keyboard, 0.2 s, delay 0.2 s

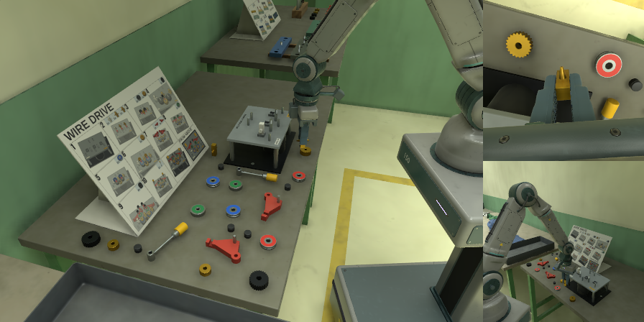R 174 581 921, 1 100 0, 4 0 -100, 13. Base. Camera 677, -1 58 81, 100 1 0

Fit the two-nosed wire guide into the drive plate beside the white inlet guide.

> a24 r36 w21 q18 x13
